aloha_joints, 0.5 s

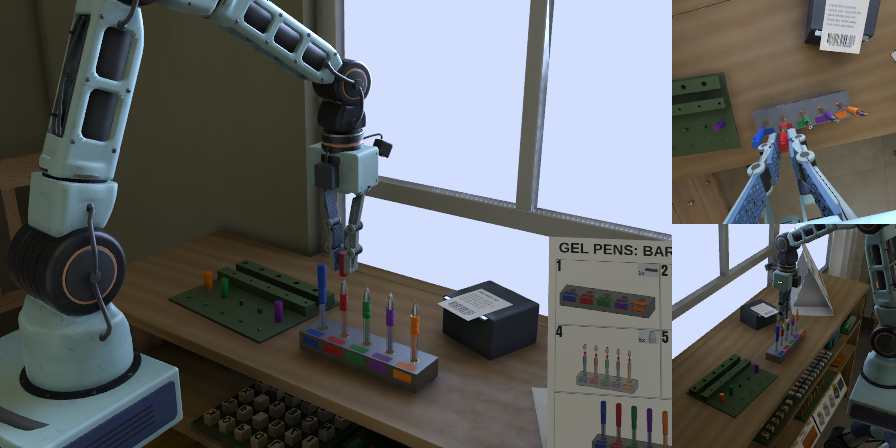R joints 8 14 -12 111 3 56 -19, 435 -138 174, 0 0 -100, -4 -100 0, 13. Torso joints 284. Camera -509 -759 644, 78 52 -34, 56 -83 -1
[0.144, 0.239, -0.208, 1.929, 0.057, 0.975, -0.337, 0.10, 0.284]

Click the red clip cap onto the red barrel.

[0.148, 0.273, -0.205, 1.960, 0.067, 0.912, -0.337, 0.00, 0.284]
